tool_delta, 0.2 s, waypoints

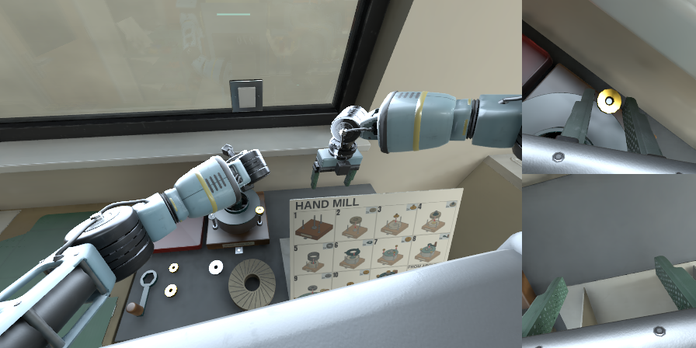R 217 473 432, 1 100 -1, 100 -1 9, 97. L -85 515 477, -30 80 51, 86 0 51, 32. Base. Head -12 45. Camera 1434, 0 71 71, 100 0 0

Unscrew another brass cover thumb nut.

R500500500 L500500500500500500506 B500500500 E500500
